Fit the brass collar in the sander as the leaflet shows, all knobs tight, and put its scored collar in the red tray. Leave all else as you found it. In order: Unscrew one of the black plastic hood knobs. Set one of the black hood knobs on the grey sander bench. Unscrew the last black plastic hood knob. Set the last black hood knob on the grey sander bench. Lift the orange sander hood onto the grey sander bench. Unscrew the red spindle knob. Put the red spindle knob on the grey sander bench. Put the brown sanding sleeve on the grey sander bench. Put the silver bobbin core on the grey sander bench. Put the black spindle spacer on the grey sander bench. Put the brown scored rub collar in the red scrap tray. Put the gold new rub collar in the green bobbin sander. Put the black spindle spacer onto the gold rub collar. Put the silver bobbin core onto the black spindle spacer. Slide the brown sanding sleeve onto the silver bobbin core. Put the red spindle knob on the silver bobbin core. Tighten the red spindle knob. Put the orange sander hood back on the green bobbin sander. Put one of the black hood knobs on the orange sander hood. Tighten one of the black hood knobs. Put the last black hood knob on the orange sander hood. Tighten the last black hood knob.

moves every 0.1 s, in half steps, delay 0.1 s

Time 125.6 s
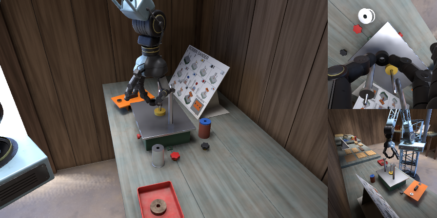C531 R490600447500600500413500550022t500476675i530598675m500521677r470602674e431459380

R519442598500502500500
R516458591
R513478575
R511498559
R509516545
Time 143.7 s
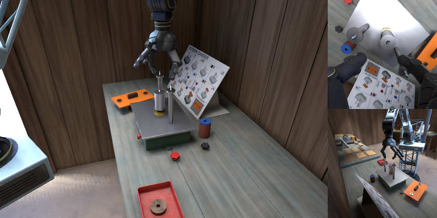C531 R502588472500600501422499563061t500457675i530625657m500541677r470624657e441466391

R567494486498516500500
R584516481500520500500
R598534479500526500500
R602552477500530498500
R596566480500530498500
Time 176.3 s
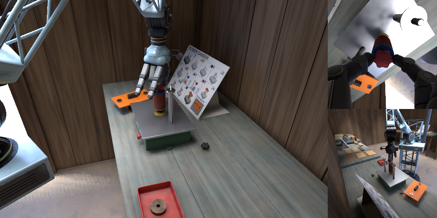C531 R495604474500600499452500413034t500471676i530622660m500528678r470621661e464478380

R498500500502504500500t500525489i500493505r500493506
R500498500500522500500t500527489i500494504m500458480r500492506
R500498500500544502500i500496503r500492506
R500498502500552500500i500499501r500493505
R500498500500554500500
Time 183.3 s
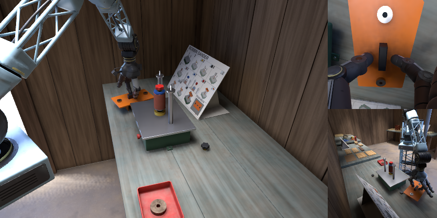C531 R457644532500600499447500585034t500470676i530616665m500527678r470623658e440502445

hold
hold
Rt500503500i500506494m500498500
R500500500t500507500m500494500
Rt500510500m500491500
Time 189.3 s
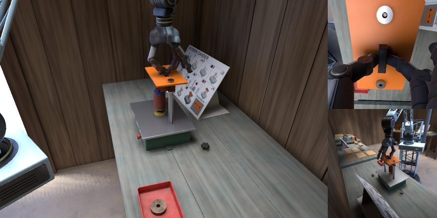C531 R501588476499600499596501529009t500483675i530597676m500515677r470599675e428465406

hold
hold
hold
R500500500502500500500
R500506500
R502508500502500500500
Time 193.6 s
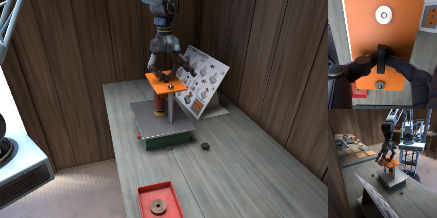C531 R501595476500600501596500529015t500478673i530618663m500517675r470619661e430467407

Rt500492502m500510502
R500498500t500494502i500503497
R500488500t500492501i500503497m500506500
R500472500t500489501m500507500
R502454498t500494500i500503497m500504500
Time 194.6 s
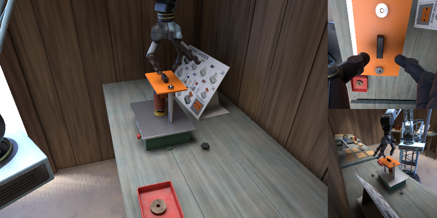C531 R504583473500600501596500529049t500463676i530619662m500535679r470625656e428464402

R566502442i500503497
R570510439i500503497
R566520442i500503497
R563528446
R559540451i500505496
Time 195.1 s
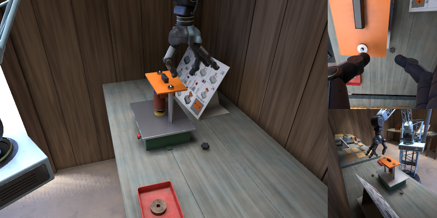C531 R522585457499600501596500529049t500463676i530616664m500535679r470625657e437467400

R554550456
R546560459
R543570461i500505496
R537582466498502498500i500505496
R532590473
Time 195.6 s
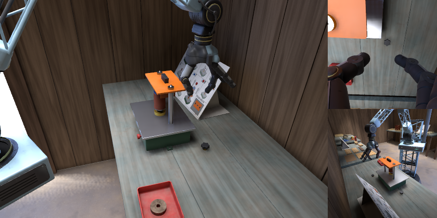C531 R536601446499600501596500529049t500463676i530622660m500535679r470625657e449474401

R527600478e554540508
R521608479i500502498
R518616483
R511616490
R505608495
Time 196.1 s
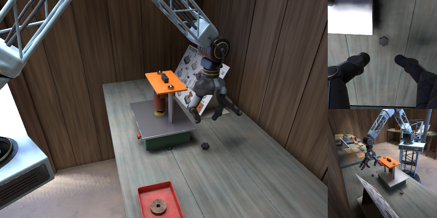C531 R542631440499600500596501528049t500463676i530623659m500535679r470625657e465488405

R503592495
R502566498
R500540500
R498518500
hold
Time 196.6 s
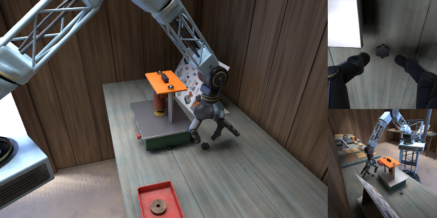C531 R543650440500600500596500528049t500463676i530623659m500535679r470625657e471497408

hold
R500500500
R500502500
R500508500
R500516500
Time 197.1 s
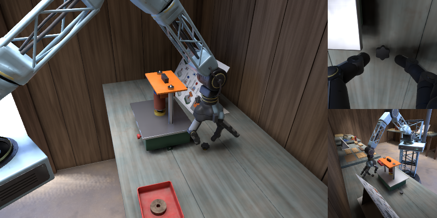C531 R543651440500600500596500528049t500463676i530623659m500535679r470625657e471497408

R500528500
R500534500
R502526500
R500516498
hold
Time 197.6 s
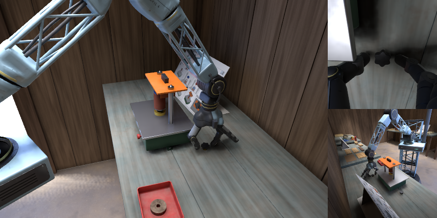C531 R543657440500600500596500528049t500463676i530623659m500535679r470625657e474501410

R500502500
hold
Rt500503500i500502498m500495499
R500500500t500507500m500492499
Rt500510500m500489500
Rt500511500m500490500
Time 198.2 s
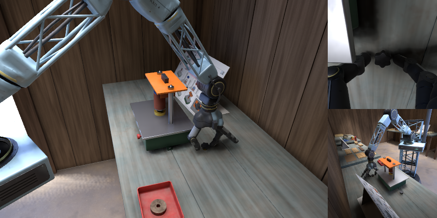C531 R543658440500600500596500528038t500468676i530622659m500529678r470625657e474501410

Rt500504499i500502498m500494498r500499501
Rt500499500m500499500r500499500
Rt500505498i500501499m500490497r500498501
Rt500513496i500498502m500481494r500495504
Rt500518494i500494505m500474490r500494505
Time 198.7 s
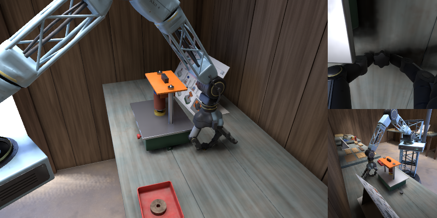C531 R543658440500600500596500528028t500472675i530620661m500523678r470619662e474501410

Ri500492506r500494505
Rt500517494i500492506r500495504
Ri500493505r500496503
Ri500493504m500475490r500496502
Ri500494504r500497502
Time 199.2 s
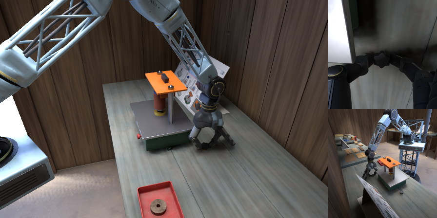C531 R543658440500600500596500528027t500473675i530610669m500523677r470610669e474501410

hold
R500492500i500494503r500495503
R500480500i500496502r500496502
R500458500
R498436500500498500500i500496502r500497501
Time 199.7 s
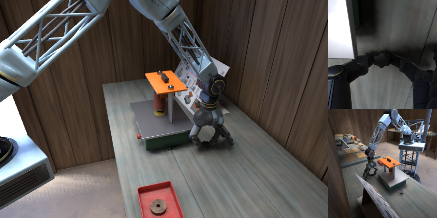C531 R543653440500600500596500528027t500473675i530602673m500523677r470604672e472498409

R496412501500496500500r500495502
R494396503500494500500
R493388505498494500500i500497501r500494503
R489386506498494502500r500494503
R483386509500494502500
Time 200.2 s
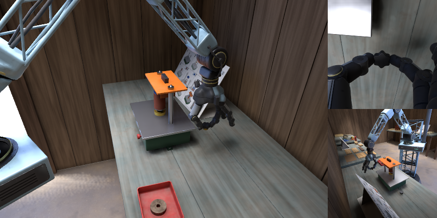C531 R541626440501600500594499533026t500473675i530597675m500523677r470597675e460483403

R479386509500492502500i500497501
R472392514498492502500
R466400517498494502500
R461410520500494500500
R457422521500494500500
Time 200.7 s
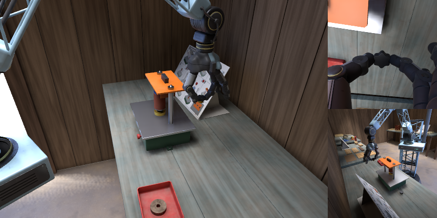C531 R533597444501600501592499539026t500473675i530594676m500523677r470595677e445470397

R451434523498494502500
R445446526498494502500
R439458527
R432470530500496502500
R434480532500496502500
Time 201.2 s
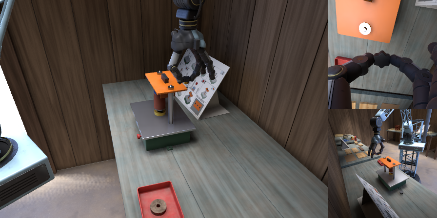C531 R517584451501600500590499543026t500473675i530594676m500523677r470595677e432462394

R440490529
R455502521500498500500
R472514512
R487524506500498502500
R496530503
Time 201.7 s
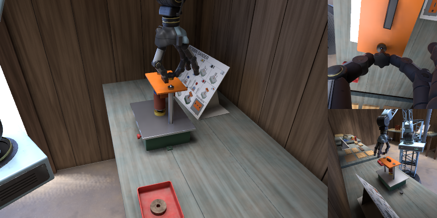C531 R506585456500600500589500545026t500473675i530594676m500523677r470595677e427461394

R500524500
hold
hold
hold
hold
R500502500
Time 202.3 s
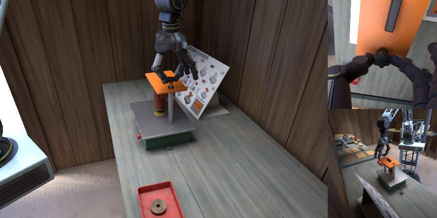C531 R506588456500600500589500545026t500473675i530594676m500523677r470595677e428461395

R502506502
R504510501
R502508500
R500506500
R500506500
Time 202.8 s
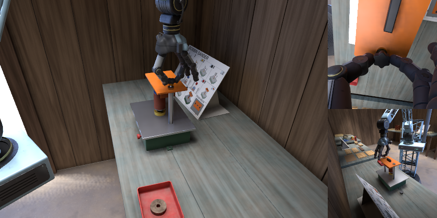C531 R507590457500600500589500545026t500473675i530594676m500523677r470595677e429462396

R500506500
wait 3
Rt500513496m500481493
Rt500504499m500493498
R500502500t500499500m500500501
Rm500501500
Rt500499500
Rt500499500m500501499
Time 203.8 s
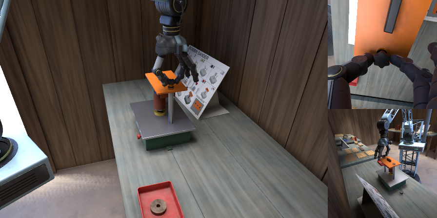C531 R507591457500600500589500545030t500471675i530594676m500525678r470595677e430462396

Rt500497500m500502500
Rt500492500i500510495m500508500r500510495
Rt500491500i500519489m500510500r500517491
Rt500494500i500520489m500508500r500519489
Rt500498500i500519487m500504500r500516489
Ri500512491r500513490
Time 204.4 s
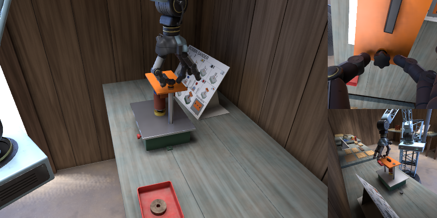C531 R507591457500600500589500545048t500463675i530613666m500534678r470611668e430462396

Ri500509493r500511491
Ri500506495
hold
Rr500502498
Ri500503497
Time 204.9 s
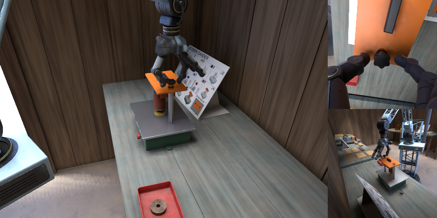C531 R507591457500600500589500545048t500463675i530622659m500534678r470623658e430462396

hold
R509498505
R514496512
R513496530
R507498547
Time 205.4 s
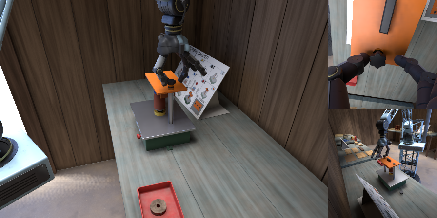C531 R509591459500600500589500545051t500461676i530623659m500534678r470624657e431463398

R518500550t500503500
R532502538t500505500
R544502512
R547500489t500505499
R542500468
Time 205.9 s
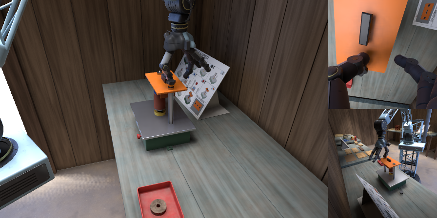C531 R517591467500600500589500545047t500465676i530623659m500534678r470624657e437468403

R533502447t500501500
R509502440t500496501
R486502447t500493502
R467502467t500492502i500503497
R455502484t500491502
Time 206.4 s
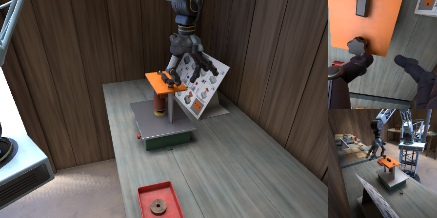C531 R518591455500600501589500545043t500469675i530623659m500535678r470624657e436465397

R451502509t500491502
R454500533t500491501
R467502553t500495501
R486502559
R511500547t500503500
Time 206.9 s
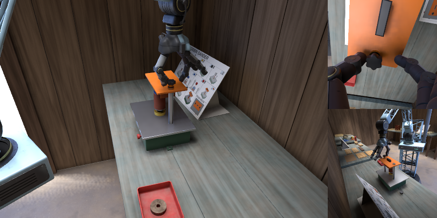C531 R509591463500600500589500546055t500456677i530622659m500535678r470624657e432465400

R529500534t500505499
R542500512500500500500t500506499
R545502491t500507499
R541500466t500507499
R534500442t500505499
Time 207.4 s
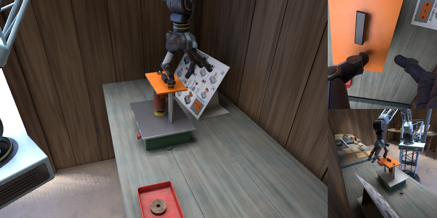C531 R519591466500600500590500545044t500467675i530622659m500535678r470624657e438469403

R513502435
R488504445t500494501
R467502467t500493501
R455502484t500492501
R451500509t500491501
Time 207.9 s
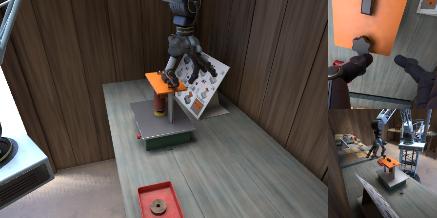C531 R516591454500600500589500545044t500468675i530622659m500535678r470624657e435465397

R454500531t500492501
R464502554t500495501
R485502561
R511502549t500503500
R529500532t500505500
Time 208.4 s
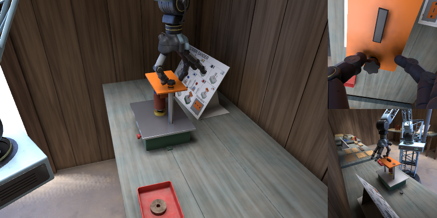C531 R510591465500600500589500546054t500457676i530622659m500535678r470624657e434466402

R540500510t500506500
R545500491t500507500
R544502467
R536502444t500505499
R512502433t500499500
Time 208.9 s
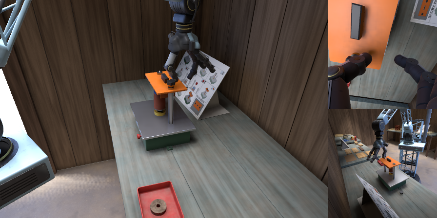C531 R521591463500600500590500544041t500470675i530622659m500535678r470624657e439469402

R488502443t500495501
R465502467t500493501
R456502486t500492501
R453500511t500493501
R456500531t500493501
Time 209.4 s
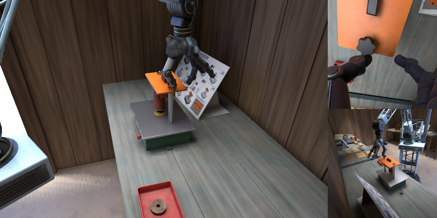C531 R514592454500600500589500545048t500463676i530622659m500535678r470624657e434464397

R470500531
hold
R500500502t500504499
Rt500505499
R499500504t500507499
